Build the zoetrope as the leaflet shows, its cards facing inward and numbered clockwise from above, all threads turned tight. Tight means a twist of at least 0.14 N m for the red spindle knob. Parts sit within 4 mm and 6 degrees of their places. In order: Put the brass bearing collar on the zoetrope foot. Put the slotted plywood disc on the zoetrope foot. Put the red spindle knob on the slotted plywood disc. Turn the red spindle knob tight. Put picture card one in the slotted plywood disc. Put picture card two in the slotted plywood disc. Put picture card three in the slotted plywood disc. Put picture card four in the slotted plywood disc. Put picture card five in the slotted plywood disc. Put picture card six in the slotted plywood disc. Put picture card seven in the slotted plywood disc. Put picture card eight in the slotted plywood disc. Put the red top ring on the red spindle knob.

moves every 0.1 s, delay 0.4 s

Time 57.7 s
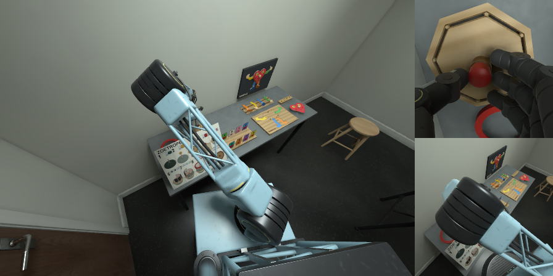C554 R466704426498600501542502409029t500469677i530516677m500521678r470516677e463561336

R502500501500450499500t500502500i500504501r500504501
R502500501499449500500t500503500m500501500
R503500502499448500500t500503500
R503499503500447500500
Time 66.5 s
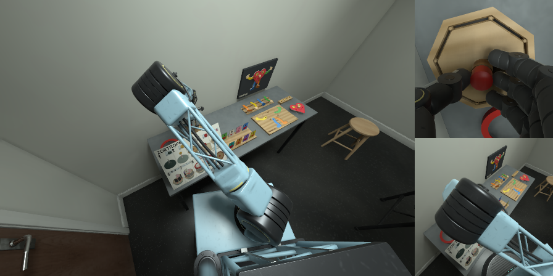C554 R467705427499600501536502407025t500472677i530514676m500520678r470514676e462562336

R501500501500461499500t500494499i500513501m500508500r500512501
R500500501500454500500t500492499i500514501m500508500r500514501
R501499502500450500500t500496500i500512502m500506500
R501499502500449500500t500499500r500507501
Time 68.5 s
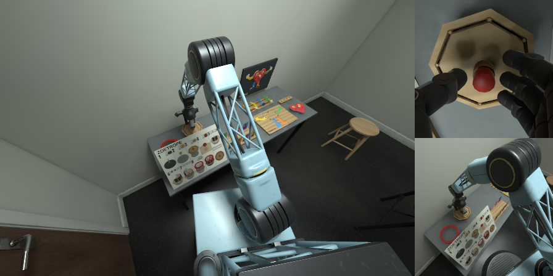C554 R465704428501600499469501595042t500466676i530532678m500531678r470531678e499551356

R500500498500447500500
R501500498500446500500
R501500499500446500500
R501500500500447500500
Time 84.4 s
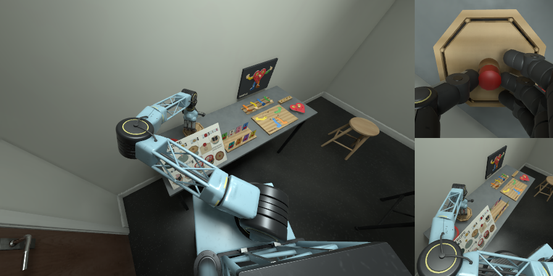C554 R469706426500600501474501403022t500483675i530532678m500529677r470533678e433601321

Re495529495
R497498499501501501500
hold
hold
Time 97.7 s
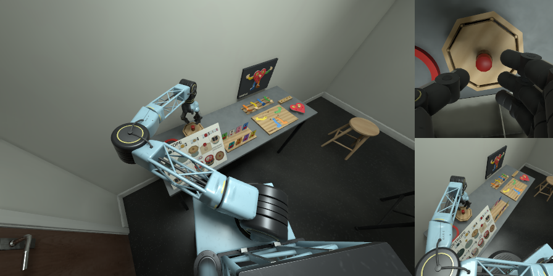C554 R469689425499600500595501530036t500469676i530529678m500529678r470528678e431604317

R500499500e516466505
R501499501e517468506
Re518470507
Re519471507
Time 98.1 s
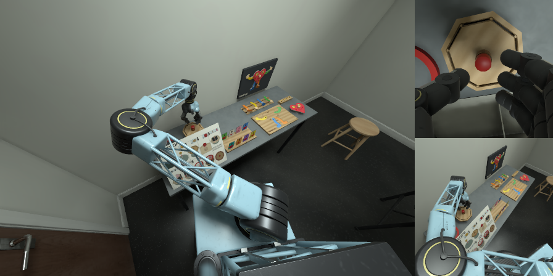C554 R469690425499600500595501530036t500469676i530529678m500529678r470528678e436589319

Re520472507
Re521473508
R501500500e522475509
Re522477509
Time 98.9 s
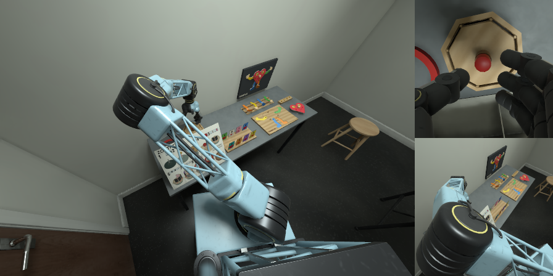C554 R469689425499600500595501531036t500469676i530529678m500528678r470528678e451565325

Re522484510
Re522485510
Re522487509
R501500500e522488509
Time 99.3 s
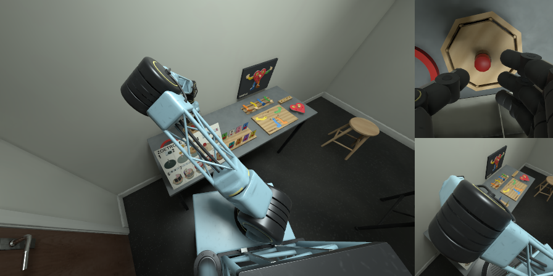C554 R469689425499600500595500531036t500469676i530529678m500528678r470528678e460556329

Re522489510
Re522489510
Re522490510
Re521491509
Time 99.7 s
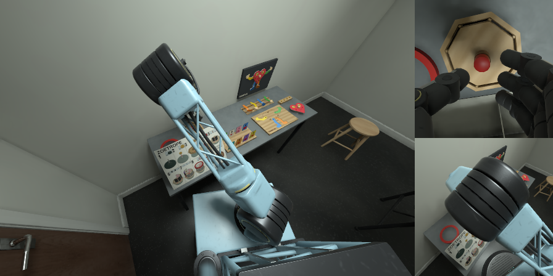C554 R469689426500600500595500530036t500469676i530529678m500528678r470528678e469550333

Re521492509
R500500500e521493509
Re521494510
Re520495509
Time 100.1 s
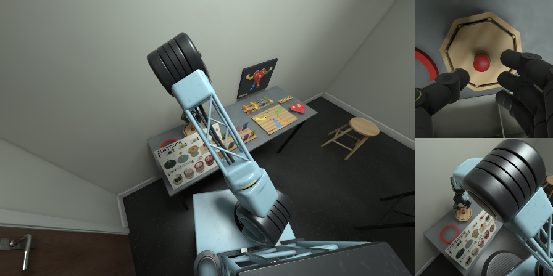C554 R469689426500600500595500530036t500469676i530529678m500528678r470528678e478546337

hold
hold
R500500499
hold
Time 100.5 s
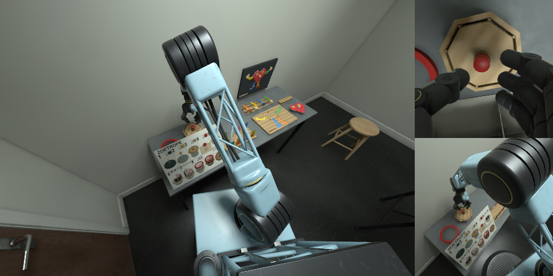C554 R469689425500600500595500530036t500469676i530529678m500528678r470528678e487543340

hold
hold
R512500501500498500500t500504500i500496500m500497500r500497500
R526500502500494500500t500504499i500498500m500498500r500498500
R536500502500487500500t500514496i500493498m500493498r500493498e526492508
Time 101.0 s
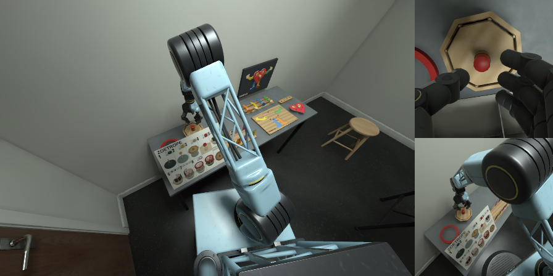C554 R469689425500600500595500530036t500469676i530529678m500528678r470528678e490542342

R537500502500480500500t500502500i500498500m500498500r500498500
R534500502500475500500t500507498i500496499m500496499r500496499
R533500501500473500500t500496502i500501501m500501501r500501501
R532500501500473499500
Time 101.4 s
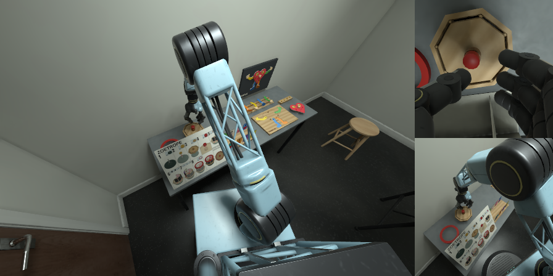C554 R475689426500600500593500536031t500472676i530526678m500527678r470526678e492541342

R531500501499473499500
R530500502500473500500
R531500502500473501500
R532499501501473502500t500499500
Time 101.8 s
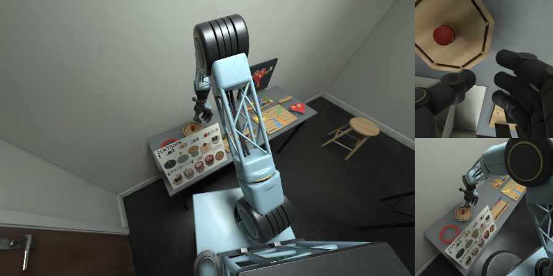C554 R489689427499600501575500566024t500477675i530523678m500524678r470524678e505538346

R531500501501473503500
R530500501502475506500e539496504
R529500501502477509500e537498503
R528500500501478510500e537500504
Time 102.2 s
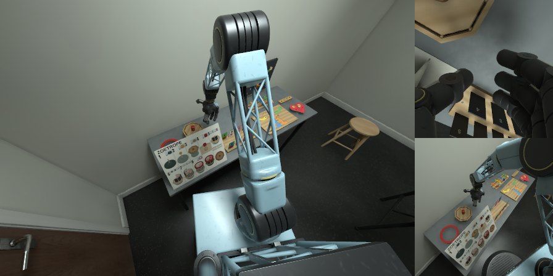C554 R502689427498600500544500590027t500474676i530524678m500524678r470524678e517536349

R526500500500478511500e537504507
R527501501499477512500e536507509
R528502501498477512500e540512512
R528502501497477513500e546517514
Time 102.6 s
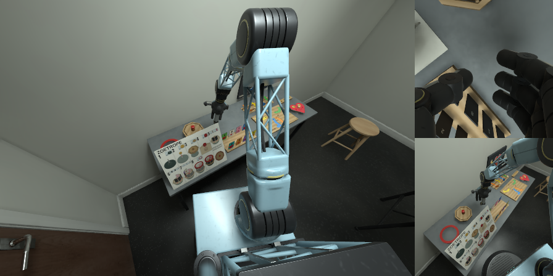C554 R514689428488599501509500600028t500473676i530524678m500524678r470524678e532534350

R530502501496477513500
R534503501493479515500
R540504501491482518500
R547505501489488521500
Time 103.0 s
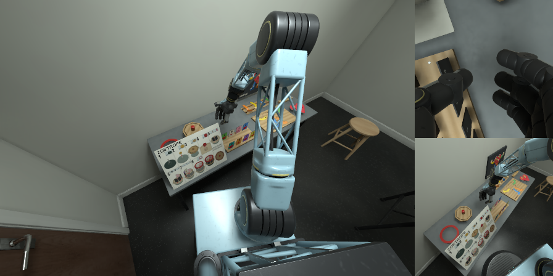C554 R524689428473596493477500597028t500473676i530524678m500524678r470524678e547537353

R552506500487495523500
R550509499487499523500
R546513499487501521500
R536516498489501517500
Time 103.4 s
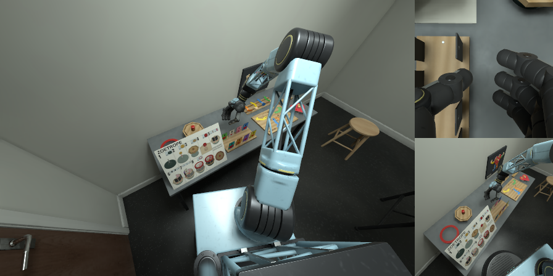C554 R539690428456586475450500587028t500473676i530524678m500524678r470524678e567548360

R522520498493500510500
R510519499496500505500
R502511499
hold
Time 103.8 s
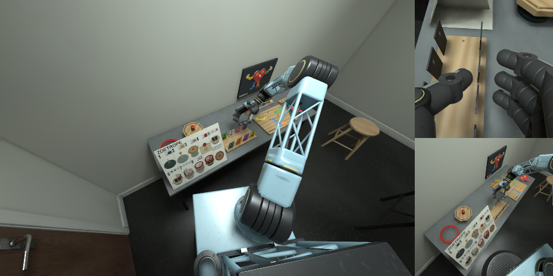C554 R558693427434564461449499586028t500473676i530524678m500524678r470524678e590570367

hold
hold
hold
R499507501
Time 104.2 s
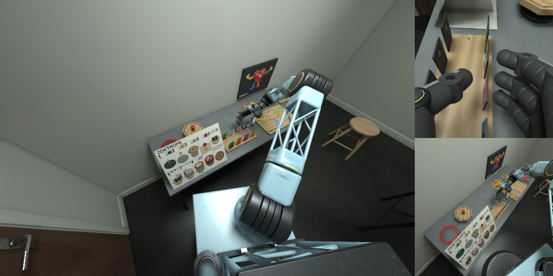C554 R562699427429557458449500586028t500473676i530524678m500524678r470524678e597583370

R497514502
R497518502
R499516500
R500515499
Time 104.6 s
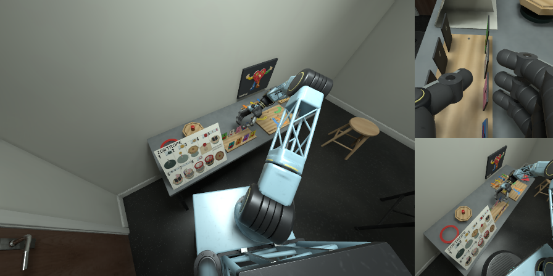C554 R562698427429557458449500586028t500473676i530524678m500524678r470524678e597583370

R500514500
R500510500
hold
hold
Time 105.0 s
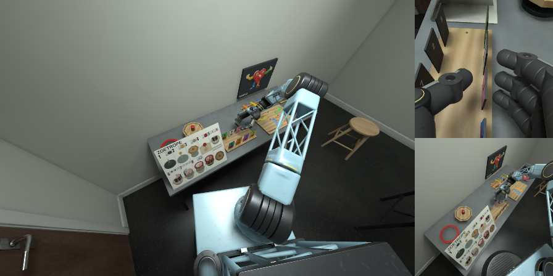C554 R561705427429557458449500586028t500473676i530524678m500524678r470524678e597588372

R500499500
Rt500511500m500491501
Rt500516499m500489499
Rm500488498
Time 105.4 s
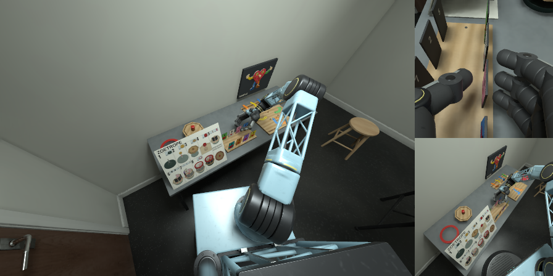C554 R561709428429557458449500586028t500473676i530524678m500524678r470524678e598591373

Rm500487497
hold
Rm500493498
Rt500504499m500490496
Rt500506498m500487494
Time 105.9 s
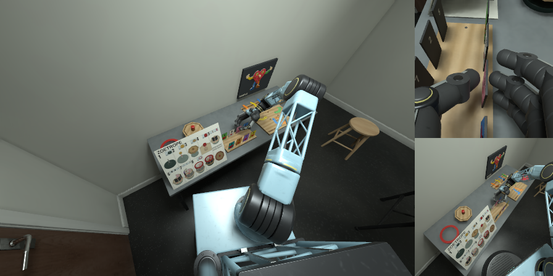C554 R561709428429557458449500586007t500485676i530524678m500515678r470524678e598590373

Rt500508497m500484493
Rt500510496m500484492
Rt500512495m500484492
Rt500513494
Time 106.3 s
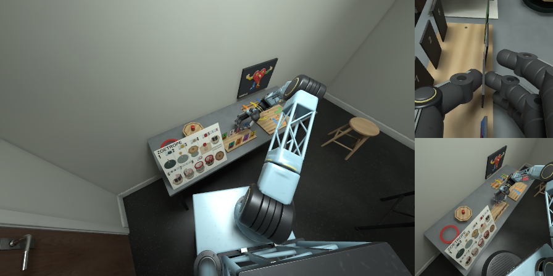C554 R561708428429557458449500586000t500487676i530524678m500510677r470524678e598590373

hold
R500499500
R500494500
R500488500
R500484500
R498484502
R493485508500502500500
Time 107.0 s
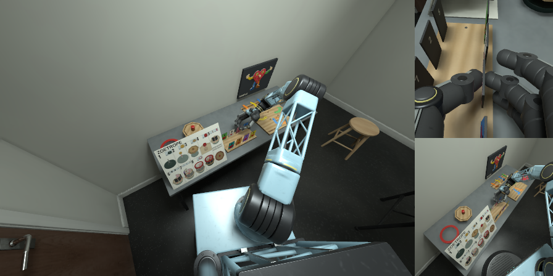C554 R561708428429557458449500586000t500488675i530524678m500509677r470524678e598590372

R486486515500503499500
R475487522500507499500
R464487526501510499500
R456488521501512499500
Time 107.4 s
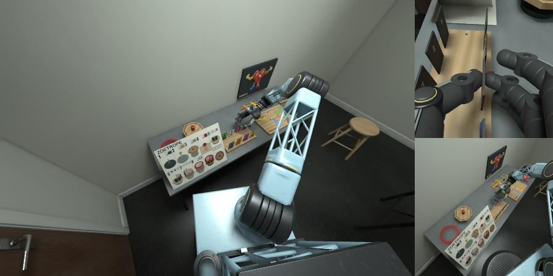C554 R561702428429557458449500586000t500488675i530524678m500509677r470524678e597586371

R451488515501514498500
R448490509501515498500
R446490506501514498500e480471494
R446491505501514498500e479473495
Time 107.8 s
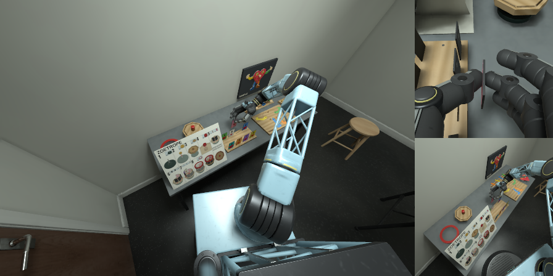C554 R549697437426559466459500591000t500488675i530524678m500509677r470524678e593583372

R446491506501514498500e479475495
R447491506501513499500
R446491506500513499500
R445492505500514498500
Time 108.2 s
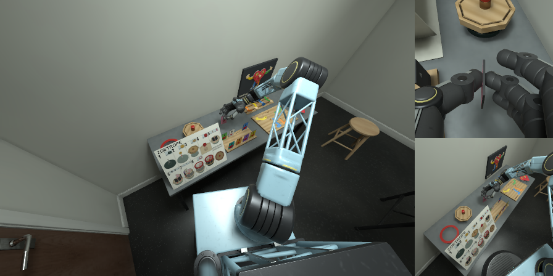C554 R527693442423561481477501597000t500488675i530524678m500509677r470524678e586573371

R445492504500514498500
R445494503500514498500
R446497502500514498500
R451501499500512499500
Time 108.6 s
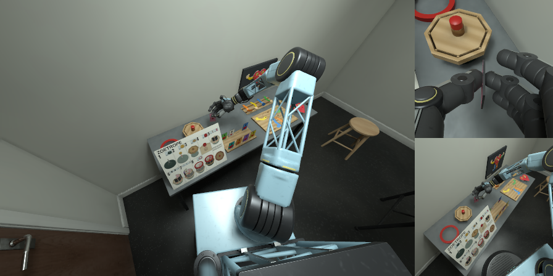C554 R505689445422563496496502600000t500488675i530524678m500509677r470524678e577564369

R459504496501509499500
R473510492501506499500
R484512488
R495509491
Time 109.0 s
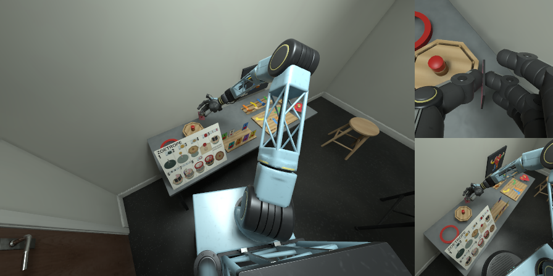C554 R483688446425565510515502599000t500488675i530524678m500509677r470524678e568558368

hold
hold
hold
R498499499499501500500e495497499
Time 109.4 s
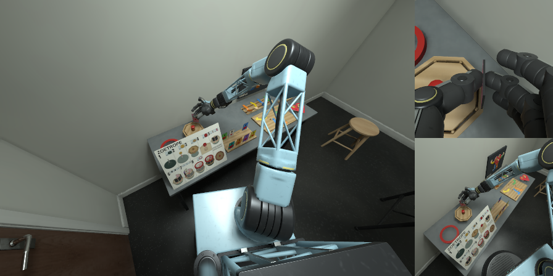C554 R473691443426566516522501598000t500488675i530524678m500509677r470524678e566559369

R496498498499502499500
R496499497
R498501497
R501503499
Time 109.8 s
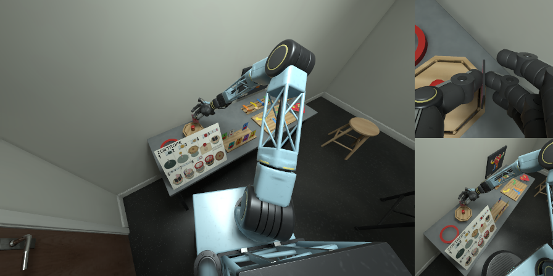C554 R473692442426566516522501598000t500488675i530524678m500509677r470524678e566559369

R500503499
R500503500
R500503500
R499503500
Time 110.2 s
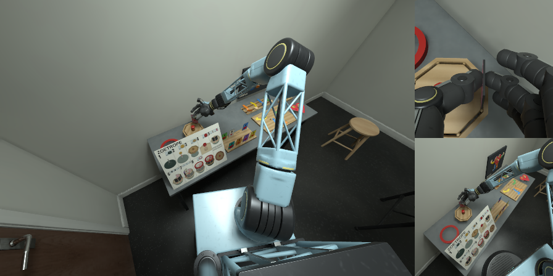C554 R471692441427567516523502597000t500488675i530524678m500509677r470524678e564558368

R497502500
R496501501500497500500
R496501501500494500500
R496502501501493501500
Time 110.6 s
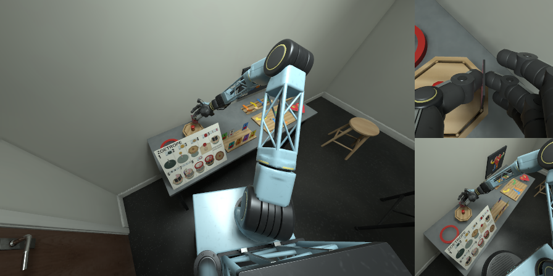C554 R471693441427567516523502597000t500488675i530524678m500509677r470524678e565559369

R496503500501492502500
R498505500501490504500
R498507501501489505500
R498508501501488506500
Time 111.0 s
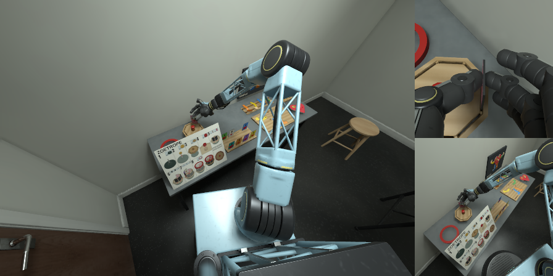C554 R470694442426566512518502598000t500488675i530524678m500509677r470524678e563560370

R496507501501486506500
R493504500500484504500
R490502500500483502500
R488500500500483501500
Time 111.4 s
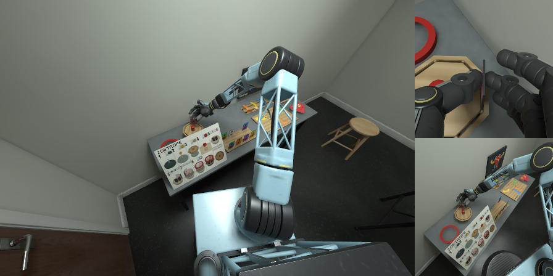C554 R469696442422563504506501600000t500488675i530524678m500509677r470524678e563566373

R489500500499482500500
R489500500499482500500
R489500498500483500500
R491500497500485500500
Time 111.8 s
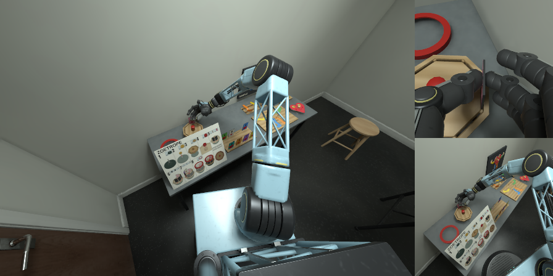C554 R466697441420558485481500598000t500488675i530524678m500509677r470524678e560575379

R493499498500488500500
R496500499
R498500499500498500500
hold
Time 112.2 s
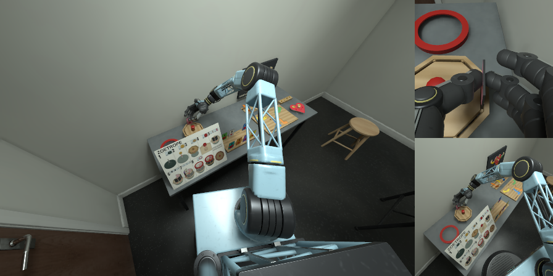C554 R462697441426558466458500591000t500488675i530524678m500509677r470524678e551583383

hold
hold
hold
Rt500501500m500498499
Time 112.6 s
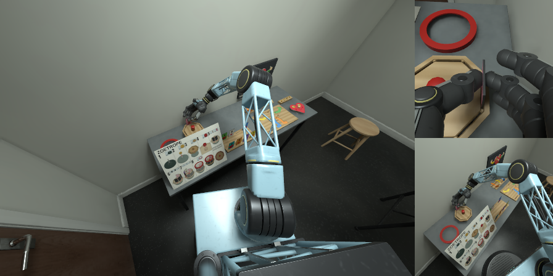C554 R460697440429558459450500587000t500488675i530524678m500509677r470524678e547587385

Rt500501500m500499500
Rt500499500m500500499
Ri500501500m500500499r500501500
Rt500499499i500502500m500500499r500502500
Rt500499500i500503500m500501500r500503500
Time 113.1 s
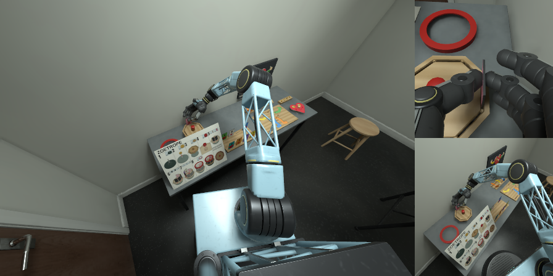C554 R460697440429558459450500587000t500488675i530524678m500509677r470524678e547586385

Rt500494500i500506500m500505500r500506500
Rt500488500m500511501
Rt500489500i500502500r500503500
Rt500493500i500499500r500499500
R500494500i500498500
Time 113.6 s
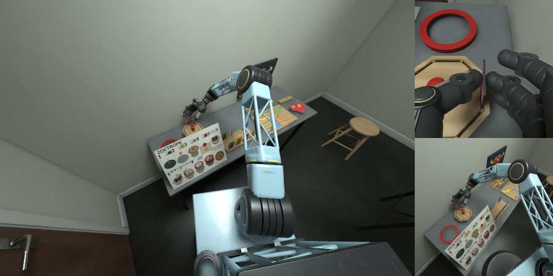C554 R460697440429558459450500587002t500486675i530526678m500512677r470526678e547586385

R500483500i500497500r500497500
R502476503i500497500r500497500
R505477506i500497500r500497500
R514482512i500497500r500497500
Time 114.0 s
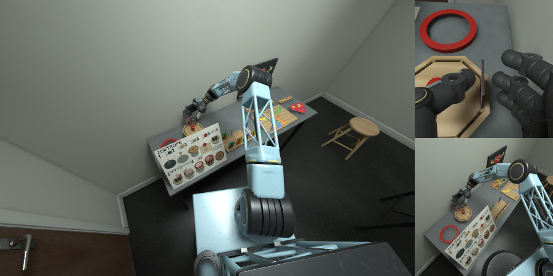C554 R460697440429558459450500587022t500476676i530530678m500522678r470530678e547586385

R525486516i500497500r500497500
R536490513i500497500r500497500e513499499
R543495502
R547498489r500498500
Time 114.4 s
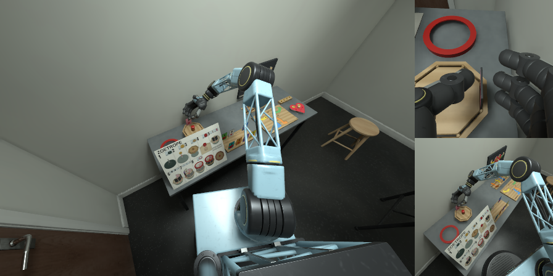C554 R461689441429558460451500587024t500476676i530526678m500522678r470527678e547582383

R549500478
R550501472
R549502470
R550502470499499500500
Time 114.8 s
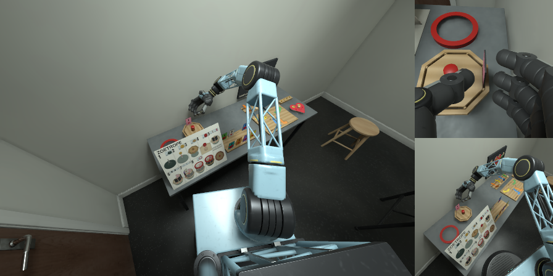C554 R474685445429558460450500587024t500476676i530523678m500522678r470524678e553580382

R550502471
R550502471
R550503471
R551503472
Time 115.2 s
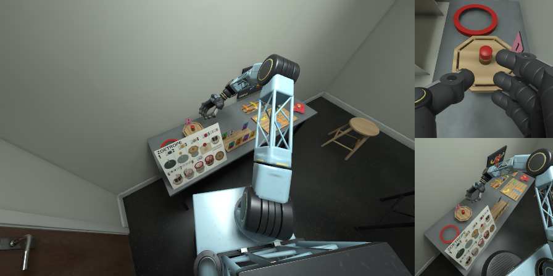C554 R495686435429558460451500587024t500476676i530523678m500522678r470522678e566572376

R551504472
R550504471500498500500e521492486
R549506470e520494487
R548510472499499500500
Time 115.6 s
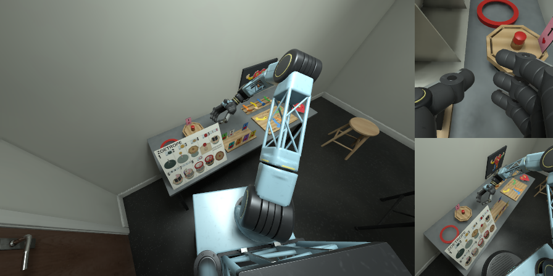C554 R515687423429558460451500587024t500476676i530523678m500522678r470522678e578566370

R549514473
R545519475
R538524478
R527527484
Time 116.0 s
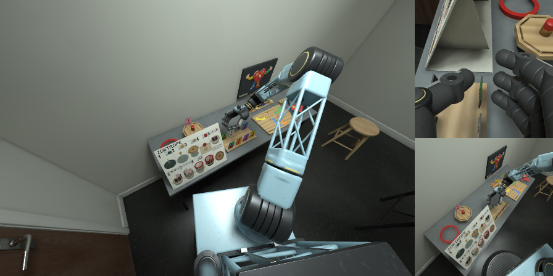C554 R536688411429557459450499586024t500476676i530523678m500522678r470522678e588562363

R514527492
R505525498500499499500
R500523499
R500517500
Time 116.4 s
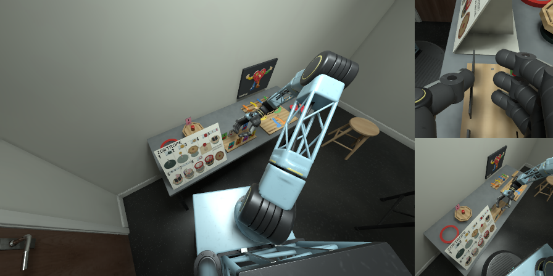C554 R554696401429557459450500587024t500476676i530523678m500522678r470522678e598564360

R500508500
hold
hold
hold
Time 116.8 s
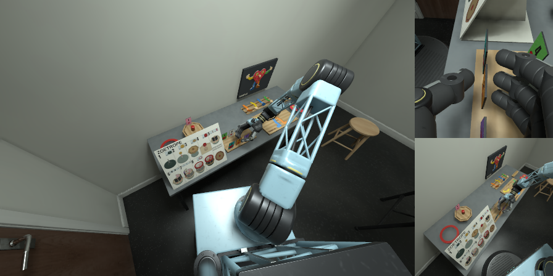C554 R558705399429557458449500586024t500476676i530523678m500522678r470522678e601572362

Rt500511500m500492501
Rt500514499m500489499
Rm500488498
Rm500489497
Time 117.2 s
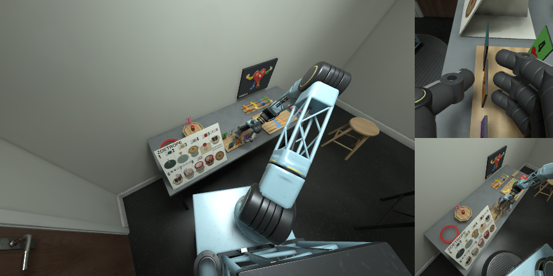C554 R558708399429557458449500586024t500476676i530523678m500522678r470522678e601573363

hold
Rt500503500m500491497
Rt500505500m500488496
Rt500506499m500486495
